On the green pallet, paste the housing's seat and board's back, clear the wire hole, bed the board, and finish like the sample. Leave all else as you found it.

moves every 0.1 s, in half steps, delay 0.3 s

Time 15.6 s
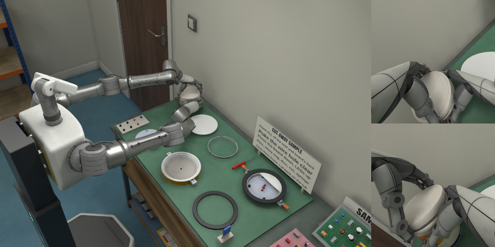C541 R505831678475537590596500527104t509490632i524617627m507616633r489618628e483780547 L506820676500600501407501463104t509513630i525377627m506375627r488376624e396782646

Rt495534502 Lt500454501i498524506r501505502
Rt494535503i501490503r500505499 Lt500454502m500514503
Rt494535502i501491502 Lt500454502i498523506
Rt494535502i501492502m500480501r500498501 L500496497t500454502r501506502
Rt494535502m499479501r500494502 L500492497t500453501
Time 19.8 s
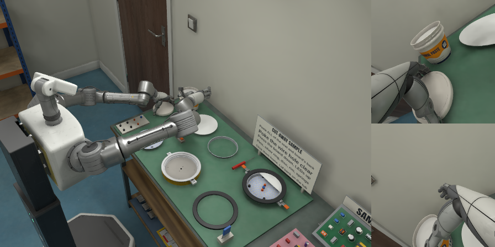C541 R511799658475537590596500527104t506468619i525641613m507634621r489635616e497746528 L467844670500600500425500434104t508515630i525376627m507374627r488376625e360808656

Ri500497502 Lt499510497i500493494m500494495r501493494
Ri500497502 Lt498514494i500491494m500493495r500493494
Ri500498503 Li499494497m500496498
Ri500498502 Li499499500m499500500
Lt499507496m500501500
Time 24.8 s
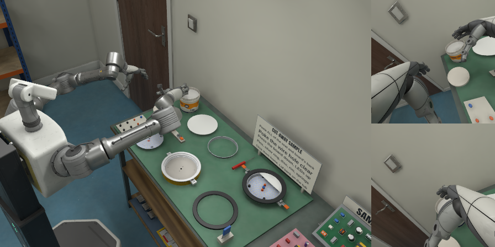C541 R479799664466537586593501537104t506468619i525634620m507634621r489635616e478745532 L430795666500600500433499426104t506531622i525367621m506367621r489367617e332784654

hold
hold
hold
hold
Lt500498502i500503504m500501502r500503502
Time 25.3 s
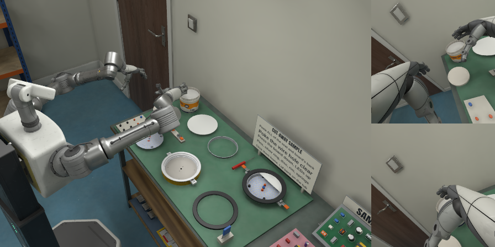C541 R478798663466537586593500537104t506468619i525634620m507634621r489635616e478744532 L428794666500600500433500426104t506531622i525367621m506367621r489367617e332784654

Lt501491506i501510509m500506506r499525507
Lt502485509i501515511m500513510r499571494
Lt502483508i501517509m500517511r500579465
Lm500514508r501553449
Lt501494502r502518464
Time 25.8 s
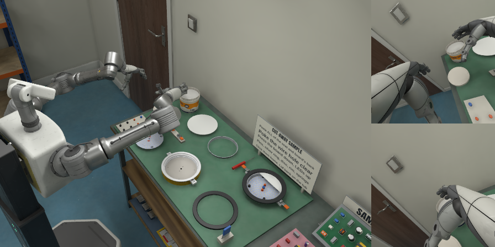C541 R478797663466537586593500537104t506468619i525634620m507634621r489635616e478744532 L428794665500600500433500426104t507528625i525371625m506369624r488376621e332784654

Lm500503501
Lr501501495
hold
Rt500502502i500497503m500499501r499497502
Rt501509507i501490509m500493505r498475508
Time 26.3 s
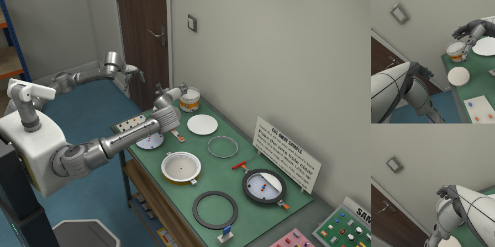C541 R478797663466537586593500537104t506468619i525634620m507634621r489635616e478744532 L428794665500600500433500426104t509510633i526387634m506387636r489456574e332784654

Rt502516511i501484513m500486511r498428495
Rt502518510i501484510m500482512r500420467
Rt502513507i500487506m500486509r502445452
Rr502481466
hold
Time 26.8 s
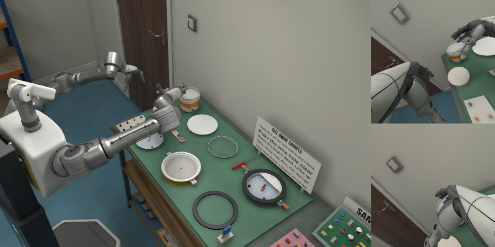C541 R478797663466537586593500537104t507477626i526625629m506627626r487598624e478744532 L428794665500600500433500426104t509510633i526387634m506388636r490457571e332784654

Rr501499493
R499498499501500501500t500502501i500502499m500497500 L500498497500502500500t501495501i500506501m500502500
R497500497502504510500t501505501i500499499m500494500r500500497 L501500493501510501500t501492501i500509501m500505500
R497500497504506521500t501508501i500496499m500491500 L506500489500520503500t502490501i500511501m500508500
R496500496509512534500t502509500i501495498m500490500 L510502482501536504500t502490500i500510500m500510500
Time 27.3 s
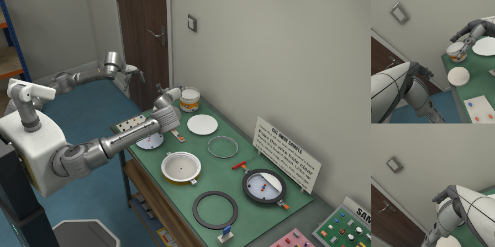C541 R478797663466537586593500537104t509490633i525608636m506613635r489543574e478744532 L428794665500600500433500426104t509510633i526387634m506388636r490457571e332784654

R494502494512516545500t501507500i501496498m500490500 L515502476503548506500t502490500i500510500m500510500
R494504494513518552500i500495499m500490500 L515502473503554506500t502490500i500510500m501511500
R497504494513518555500t501503499i500493500m500490500 L515502473501554507500t502490500i500510500m501511500
R499504493513518555500t501506500i500490500m500489500 L517502472501556507500t502490500i500510500m500511500
R500504492513520555500t501509500i500490500m500489500 L517504472503556506500t502491500i500511500m500510500
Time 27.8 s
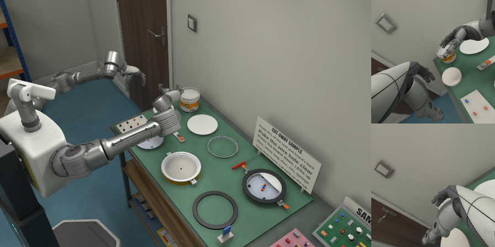C541 R477798663465524591593521530082t510502635i526600635m506600635r489543571e479748530 L430795662497600502417498445077t511495634i526404635m506400636r490457571e331784654

R500506489513520555500t502510500i500490500m500495500 L515504473503554506500t501491500i500511500m500510500
R498508490513520555500t502510500i500495500m500495500 L514504472501554507500t501491500i500505500m500510500
R503508489512520554500t502510500i500495500m501496500 L515502470501554507500t501493500i500505500m500506500
R503510489510520552500t500501500i500498500m500498500 L517502472501554507500t500497500m500506500
R504512487512522554500t500507499i500493500m500494499r500500498 L515502473501554507500t500501500i500501500m500501500
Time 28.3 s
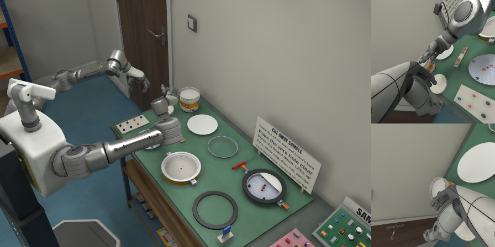C541 R477798662477497597576562520058t512511634i526586635m506584635r489543571e481758527 L434796656492599507401493492044t514480634i526421636m507417636r490457571e333781654

R503512486512522554500t500501500i500498500m500499500r501500500 L515504473501554507500t500494499i499504499m500505499r500500499
R504514484509520554500t500503500i500499500m500499500r500500501 L514504472504556507500t500499500i500501500m500501500r499500500
R505514483509522554500m500502500r500500501 L514502472504556507500t500496499i500503499m500503499
R504516482510522552500 L514502472501554507500t500501500i500499500m500499500r500500501
R504518482509522554500m500501500 L514504472501554507500
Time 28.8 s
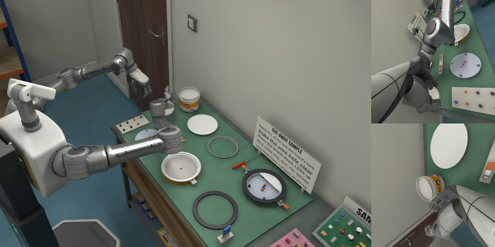C541 R480801659502481598541590516041t514521634i526579635m507578635r489543570e482768524 L439798649490599513410486541031t515473634i525426635m507426635r490457571e341777653

R503518480509522554500 L512506470504554507500
R503518480509524554500 L508508469506554506500
R501520479508524552500 L505508469507554504500
R500520477508524552500 L502512466509554503500
R500520477508524552500e493544487 L498514465511554503500
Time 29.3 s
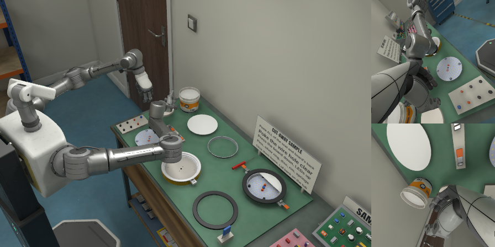C541 R483806655531482593496598520042t514521634i526580635m507580635r489543571e483777520 L443800642493598521443479579029t515472634i525427635m507426635r489457572e353773649

R497520477506524554500 L497518463513554501500
R496520476505524552500 L493520462514552497500e511496494
R494520475505524552500 L488522461516552496500e497486503
R494522475505524552500 L483524461516550496500e497494503
R493520476506526554500 L480528461515550493500e494508503
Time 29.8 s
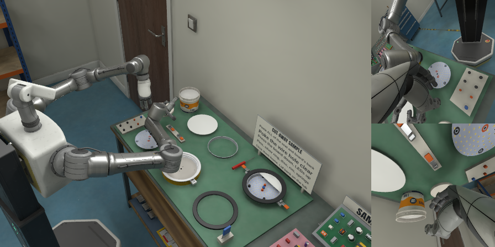C541 R484813649557498582456584532042t514521634i526580635m507580635r489543571e482787516 L444803634504595531488470595029t515472634i525427635m507426635r489457572e360772645

R491520475505526552500 L477532458517550491500
R488518475505526552500 L474532458520550488500
R486518475502524552500 L471536455520550486500
R484516473502524552500 L470536456520550486500
R484514473502526552500 L468538458520548486500
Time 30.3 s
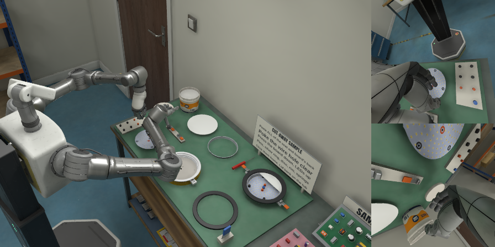C541 R483820641568526568431553549042t514521634i526580635m507580635r489543571e480796511 L441810624526589539529455584029t515472634i525427635m507426635r489457572e358772646

R484514473502526552500 L470538456520548486500
R483512472502526552500 L471538458520548486500
R481510470501526554500 L471536458520548486500
R483508472499526552500 L471536461520548486500
R480506472499526552500 L474534463518544487500
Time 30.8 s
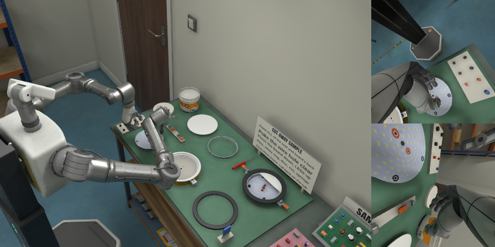C541 R480826634562558554427516567042t514521634i526580635m507580635r489543571e478804507 L435820612555576536554436554029t515472634i525427635m507426635r489457572e351779648

R479504473499524552500 L480526472513534490500
R480500472499524552500 L487514482508522494500
R478498471498526554500 L491506492
R478498471496526552500
R480494472498524551500 L499500499500500500500
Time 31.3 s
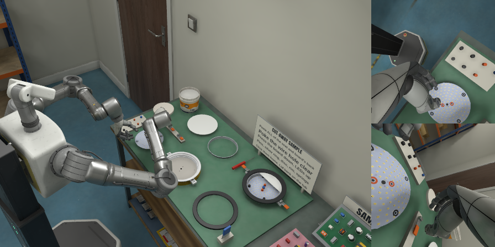C541 R474829626538583541445484582042t514521634i526580635m507580635r489543571e475812501 L430829602575563521560422519029t515472634i525427635m507426635r489457572e345785649

R481492473498522548500
R487494479498516537500
R490496487497510523500
R494498494499504510500 L497498500
hold
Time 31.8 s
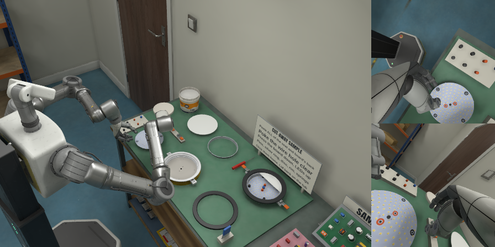C541 R467829618503594535478467592042t514521634i526580635m507580635r489543571e471819496 L429830601576562519560421514029t515472634i525427635m507426635r489457572e345786649

hold
hold
hold
R499514499 L501510501
R497528500 L504520501
R499532501 L506526503
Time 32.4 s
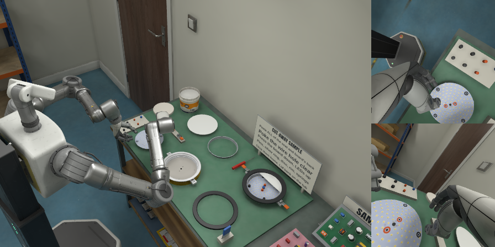C541 R466829617495594534485466593042t514521634i526580635m507580635r489543571e470821495 L429830601576562519560421515029t515472634i525427635m507426635r489457572e345786649

R500524500 L506524503
R499518499 L503514500
R499514499 L499504499
R499508499
R499508499t500499500
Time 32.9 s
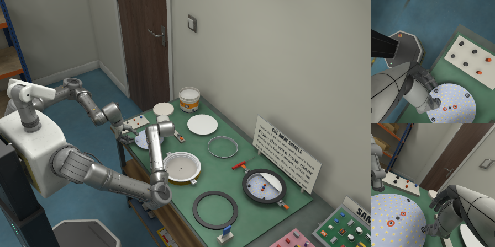C541 R466835617495594534485466593042t514521634i526580635m507580635r489543571e468823494 L431835602576562519560421515029t515472634i525427635m507426635r489457572e344789648

R497508500
Li500501500m500501500
L500498500t500501500i500504500m500505500
R497502500t499497501 L501498501
Rt499496501 L503498500i500504500m500505500
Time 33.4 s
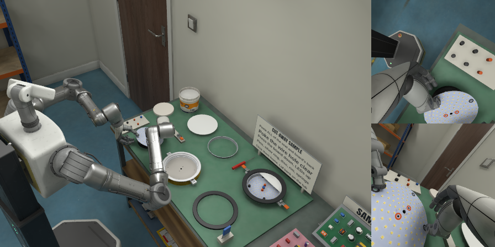C541 R466837617495594534485466593041t514523634i526580635m507580635r489543571e467824493 L431835601576562519560421515029t515472634i525427635m507426635r489457572e344789648

L503498500i500504500m500505500
Rt499495501 L503498500t500501500i500504500m500505500
L504498501i500504500m500505500
R499500499 Li500504500m500505500
L503500500i500504500m500505500
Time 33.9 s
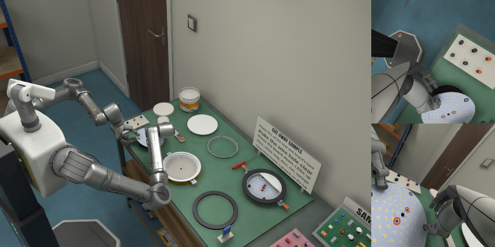C541 R466837617495594534485466593041t514523634i526580635m507580635r489543571e467824493 L432835602576562519560421515023t515473634i525433635m507434635r489457572e345789648

R497500500t499495500 Li500504500m500505500
L501498499i500504500m500505500
Li500504500m500504500
R497500497 L500498500i500505500
Lt500498500i500502500
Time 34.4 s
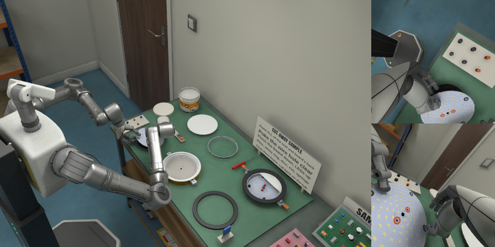C541 R466837617495594534485466593042t514521634i526580635m507580635r489543571e467824493 L433836602576562519560421515017t515474634i525439635m507442635r489457572e346789648

Lt501490499i499503499m499504498r500500499
Rt500498500 Lt500497500i500501500m500501500
Lt500497500i501501500m500499500
Lt501496501
Li500501500
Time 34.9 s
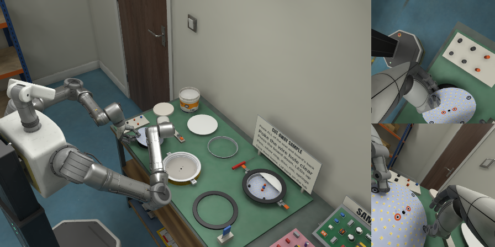C541 R466837617495594534485466593044t514520634i526580635m507580635r489543571e467824493 L433835602576562519560421515006t515468633i525444635m506447634r489457571e346789648

Rt500499500 L497498500t501495500r500500501
Lt501494500
Lt501494500
Lt500494498i499503499m500503499r500500499
Rt500499500 Lt501485494i498509496m499509495r500500497
